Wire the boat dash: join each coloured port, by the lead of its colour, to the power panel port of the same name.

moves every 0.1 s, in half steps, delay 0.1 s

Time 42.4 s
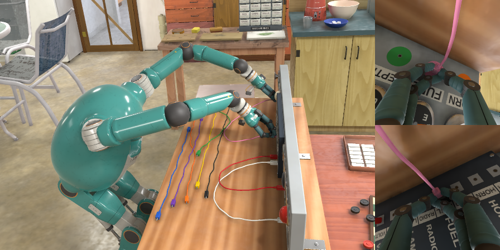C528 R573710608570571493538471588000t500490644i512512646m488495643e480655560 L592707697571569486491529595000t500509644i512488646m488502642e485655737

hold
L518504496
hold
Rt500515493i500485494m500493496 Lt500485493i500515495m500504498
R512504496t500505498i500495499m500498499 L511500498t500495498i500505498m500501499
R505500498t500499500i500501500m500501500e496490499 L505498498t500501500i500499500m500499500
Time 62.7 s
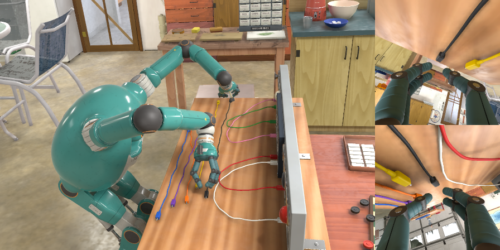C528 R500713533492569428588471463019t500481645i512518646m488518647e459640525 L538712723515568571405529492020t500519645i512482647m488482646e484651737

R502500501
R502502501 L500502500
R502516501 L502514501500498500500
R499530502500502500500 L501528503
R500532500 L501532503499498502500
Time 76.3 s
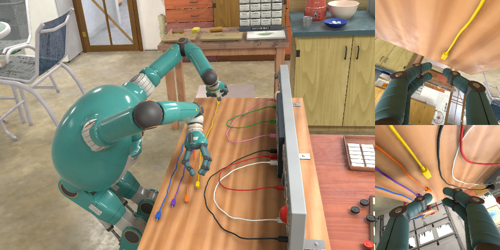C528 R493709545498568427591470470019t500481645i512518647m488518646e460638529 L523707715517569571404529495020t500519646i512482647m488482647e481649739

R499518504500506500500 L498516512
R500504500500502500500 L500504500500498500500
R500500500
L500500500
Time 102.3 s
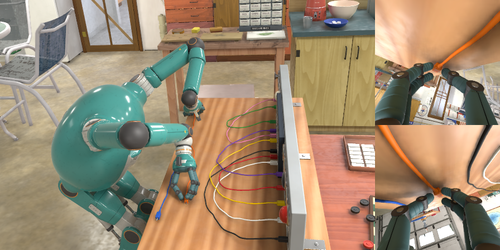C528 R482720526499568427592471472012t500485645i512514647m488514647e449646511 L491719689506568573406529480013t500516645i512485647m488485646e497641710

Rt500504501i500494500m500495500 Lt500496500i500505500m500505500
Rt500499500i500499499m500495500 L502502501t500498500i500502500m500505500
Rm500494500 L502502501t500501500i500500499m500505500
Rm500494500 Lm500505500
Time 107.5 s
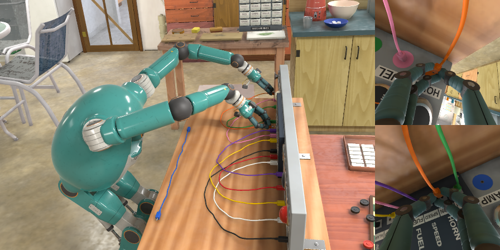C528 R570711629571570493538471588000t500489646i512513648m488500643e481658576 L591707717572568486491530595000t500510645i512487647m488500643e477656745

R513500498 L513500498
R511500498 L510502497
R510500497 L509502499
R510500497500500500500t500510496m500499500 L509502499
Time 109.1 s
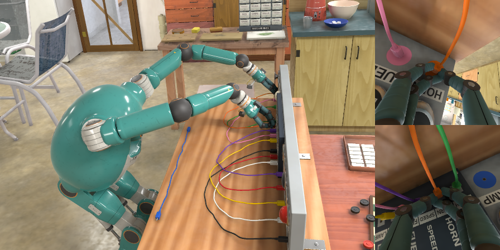C528 R575711629571570493537471588000t500492644i512513648m488497642e482662580 L596707716571569486490530595000t500509644i512487646m488503641e483657740

hold
R522510491
hold
R518508491t500511495i500487495m500497498 L517504493t500489495i500512496m500503499
R510502497t500501500i500499500m500499500 L508498496t500499500i500501500m500501500
R501498498t500499500i500501500m500501500 L501496498t500501500i500499500m500499500
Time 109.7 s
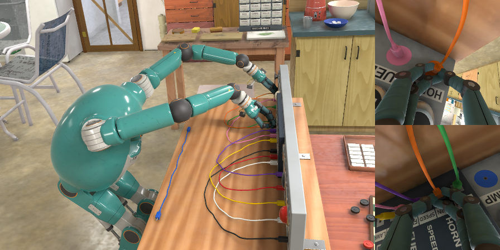C528 R576711628571570493537471588000t500491644i512513648m488497642e482662580 L596707717571569486490530595000t500509644i512487647m488503642e483657740

R496496499t500498500i500502500m500503500 L496494499t500502500i500497500m500497500
R491492497t500497499i500503499m500504500 L492490499t500503500i500496500m500496500
R484482497t500493500i500506499m500512502e497476490 L485484499t500506500i500494500m500488502
R470470490500506500500t500494501m500515504 L470480494500494500500t500507500i500496500m500485503
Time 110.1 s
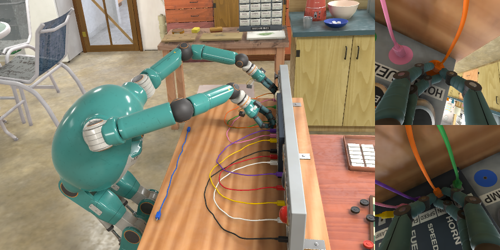C528 R575710628571570493538471588002t500489644i512516648m488499642e482660578 L595706716572568486491530595003t500513645i512484647m488501642e481656742

R445458471500516500500t500495502i500502499m500514504 L448474486500484500500t500505501i500499500m500486504
R425460453500526500500t500497501i500499499m500510502 L432472477500476500500m500490503
R421468441500530500500m500506501e481446451 L426476468502472501500m500494502
R421480433499530502500e479452451 L428484465502472501500m500496501
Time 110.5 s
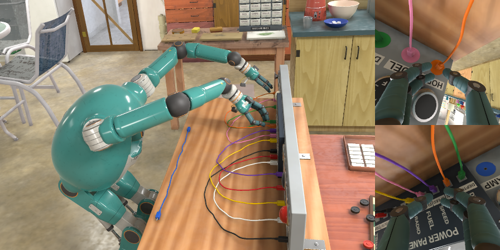C528 R564702622571569485547471583017t500482645i512520647m488514646e479650571 L584701714573568493481530594018t500519646i512481647m488486646e474655747

R423488429499530502500t500499500i500499500e479462449 L429490461500470500500
R423492427499530502500e479466451 L429492459500470500500
R426494426499530502500e478470452 L429492459500470500500
R427496424499530502500e478474452 L428494456500472500500
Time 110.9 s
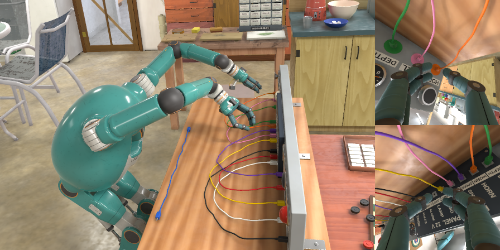C528 R547698607566569470564471571019t500481645i512519646m488517646e475641560 L568698706573568509461529587020t500519646i512482647m488483646e470655750

R427500422499530502500e478480452 L430498457500472500500
R427502422500530500500e478482454 L431498455499470502500
R429504423500530500500e477486456 L431500455499470502500
R429502423499530502500 L431500455502470501500
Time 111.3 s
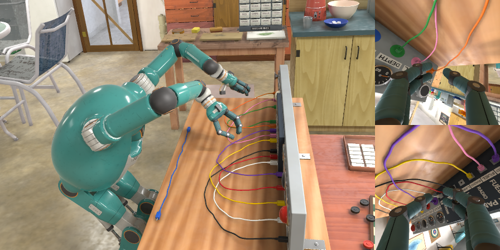C528 R530698590558569457577471556020t500481645i512518646m488517646e469636549 L553697696569568524443530577020t500519646i512482647m488482646e474651746

R430502421499530502500 L433500456502470501500
R432502422499532502500 L433500454500470500500
R432504422499530502500e469492454 L433500454500470500500
R432504422497530501500e467492453 L433502456502472501500
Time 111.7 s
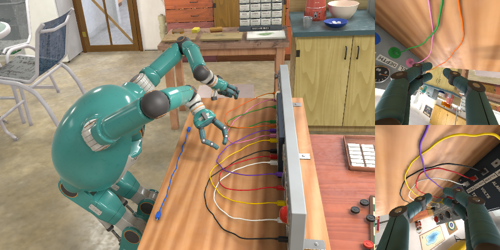C528 R514698573546569445588471537020t500481645i512518646m488517646e464634538 L537697687562568539428530563020t500519646i512482647m488482646e483646735

R432504422498530499500e466498450 L431502453502472501500
R432506420500530500500e461502447 L433502454500470500500
R432508420500530500500 L436504453500470500500
R434508422499530502500 L434504452500470500500
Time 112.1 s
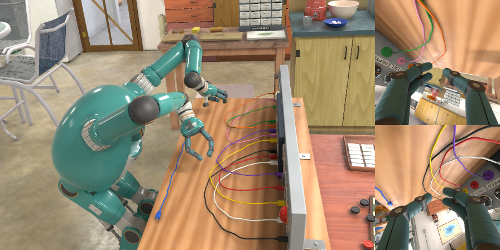C528 R499699555533569436594471517020t500481645i512518646m488517646e455633527 L522698677552568551416529546020t500519646i512482647m488482646e492640719

R434508420499530502500 L434506452500470500500e518468411
R434510420500530500500 L436508453500470500500e506460409
R434512420500530500500 L436510453500470500500e504472413
R434514420499530502500 L436512453500470500500
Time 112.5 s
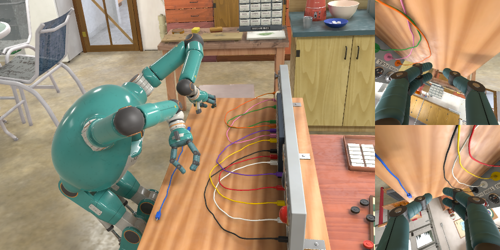C528 R484701538518569430596471496020t500481645i512518646m488517646e445636514 L507700667540568562408529526020t500519646i512482647m488482646e496633699

R435516419499528502500 L436516453498470499500
R436520421500528500500 L438520453498472499500
R436526421498530499500e427536454 L439526456500472500500
R445534431498528499500e438532466 L448532461500472500500
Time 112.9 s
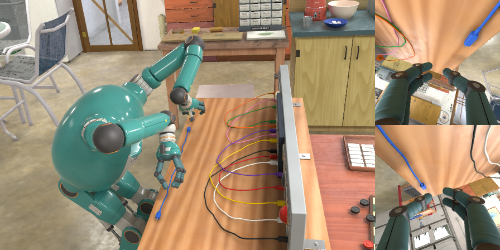C528 R469704520502569428592471475020t500481645i512518646m488517646e429644501 L492703656525568568405530506020t500519646i512482647m488482646e497632681

R459544448500524500500 L463540473500476500500
R474540466500518500500 L476538483499482502500
R488522485 L490520492
R497506497 L499506497498498499500
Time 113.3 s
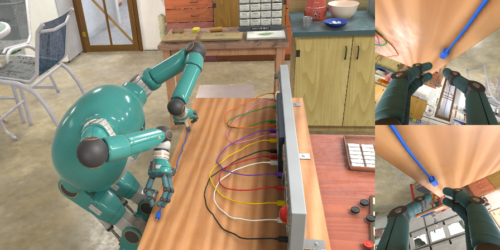C528 R459713508489569428586471459020t500481645i512518646m488517646e419650496 L483711650512568572405529489020t500519646i512482647m488482646e498636670

hold
hold
hold
R499514502 L500516500
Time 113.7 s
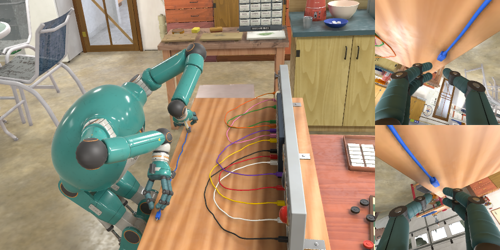C528 R458713508489569428586471458020t500481645i512518646m488517646e419651495 L482712650512569572405529488020t500519646i512482647m488482646e498636669

R499528502 L498530499
R500532500 L498534499
R500528500 L500528500
R500516500 L499516502
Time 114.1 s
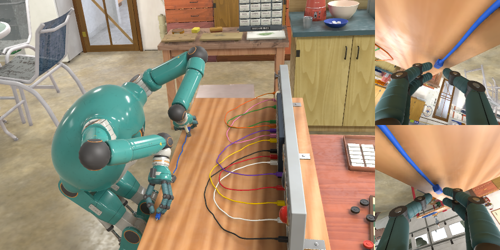C528 R458719508489569428586471458020t500481645i512518646m488517646e421652495 L482718650512569572405529488020t500519646i512482647m488482646e499639668

hold
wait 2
R502504501t500503500i500495500m500496500 L501502498t500494500i500506500m500505500
R502506501 L501504498
Rt500503500 L500504500t500494500i500506500
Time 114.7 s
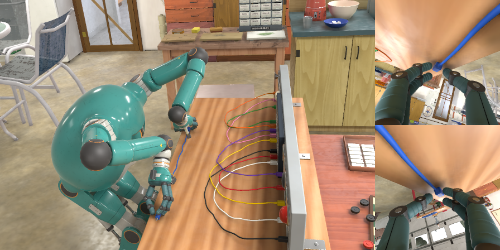C528 R458720508488568428586471459017t500482645i512518646m488517646e422652496 L482719650512569572405529488019t500518646i512483647m488483647e500641667

Rt500503501i500495500m500496500 L500504500t500494500i500506500m500505500
R501504498i500495500m500496500 Lt500497500i500501500m500505500
Rt500502501i500498500m500496500 Lt500500499i500501499m500505500
Rt500497501i500500499m500496501 Lt500501499m500505500
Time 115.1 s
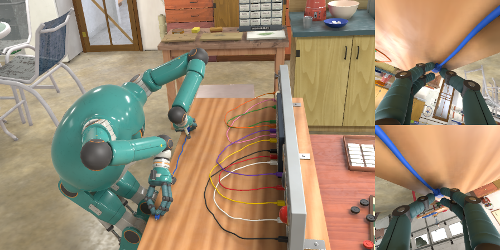C528 R458720508489569428586471459008t500487645i512513647m488512646e422652496 L482719650512569572405529488007t500512646i512487648m488489647e500641667

Ri500500499m500496500 Lm500505500
Rm500495500 Lt500495499i500505499m500502499
Rt500503499i500497499m500497499 Lt500486495i500511496m500507496
Rt500511495i500490496m500492496 Lt500478490i500517493m500513493
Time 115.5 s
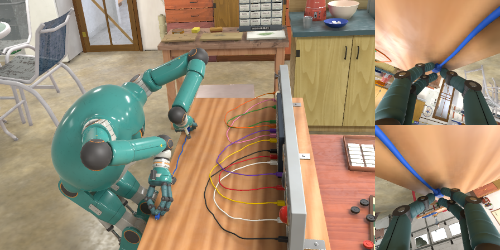C528 R458720508489568428586471459007t500487645i512514647m488508647e422652496 L482720650512569572405529488006t500513645i512487647m488493647e500641667

Rt500519491i500484493m500486492 Lt500478488i500520491m500514493
R500504500t500521489i500482492m500483491 Li500522490m500510495
R500504500t500519490m500487493 Lt500486493i500520492m500505498
Rt500516492i500481492m500492497 Lt500492497i500515494m500501500
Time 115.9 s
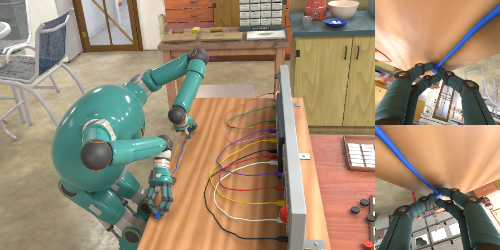C528 R458720508489568428586471459000t500491643i512513646m488500642e422652496 L482720650512569572405529488000t500508644i512486647m488501643e500641667

R502500501m500494497 L502498501t500494498i500514495m500499501
R504492501500496500500i500480491 L504492501500504500500
R513474511500488500500 L508476501500512500500
R531446527500476500500t500512495i500483493m500497499 L518450502500524500500
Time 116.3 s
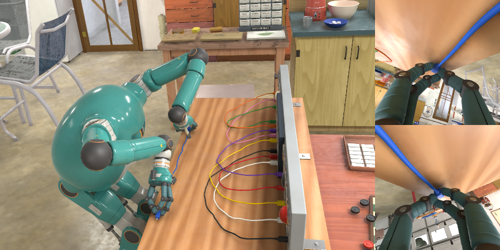C528 R459720508490568428587471460000t500491643i512514646m488498642e422652496 L482719650513569572405529489000t500509645i512486647m488500644e500640667

R548430546500466500500t500506498i500487496m500501501e521464520 L530434506500532500500
R560438559500464500500t500504498i500489496m500502501e538454530 L542436506499536502500
R571454564500464500500t500505498e552456539 L557444507502536501500
R577470566499464502500 L567456508502536501500e491480552
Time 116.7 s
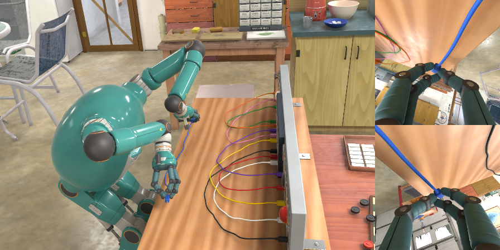C528 R468707517506569428593470480000t500490644i512514647m488500643e426645499 L489707650528569567405529510000t500509645i512486647m488500644e497633674

R578480569500464500500 L573468510500538500500t500491496m500501499
R579486571500462500500 L576478511500538500500t500492497
R580490569500462500500 L577488509500536500500
R580494569501464498500e547484541 L579494510500536500500t500492496
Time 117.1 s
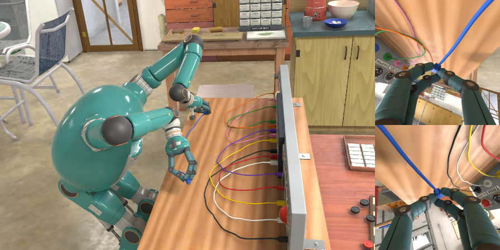C528 R486702532525569432596471506000t500490644i512514647m488500643e439639509 L505699652545569557411529536000t500509645i512486648m488500643e496631686

R580498569501464498500e545486543 L581496511500538500500t500489495i500516494m500503499
R578498569500462500500t500509497i500487495m500498500e541494540 L579500510500538500500t500487493i500518492m500504498
R578498569500462500500t500511495i500485494m500496498e537498534 L580502508500538500500t500485492i500520491m500506497
R580500568501462498500t500513494i500483493m500495498e535502533 L582502509500538500500t500483491i500522490m500507496
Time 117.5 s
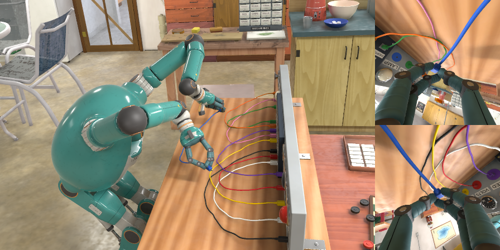C528 R504702548543569441590471532000t500490644i512514647m488500643e449636518 L523698654559569542424529558000t500509645i512486648m488500643e496634700

R580500569501462498500t500515493i500481492m500494497e533504532 L581502511500538500500t500482490i500524489m500508496
R580500569500464500500t500517491i500479490m500493496e532506530 L579504510499536502500
R580500568500464500500t500517491i500478490m500492496e531508532 L582504509499538502500t500481490m500508496
R583502566501462498500t500518491e530512529 L582508509498538499500
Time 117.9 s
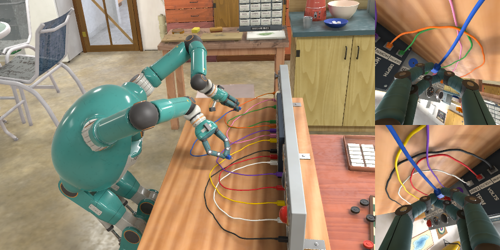C528 R522702563557569455578471556000t500491644i512514647m488498643e457637526 L541698656568569524443529577000t500508644i512486647m488502642e494639713

R583506566501462498500t500517491e531518527 L582510509498538499500
R581508566501464498500e531520527 L582512507499538502500
R582514562500464500500e531524527 L582518507499538502500
R584522558500462500500e531530527 L578526506498538499500
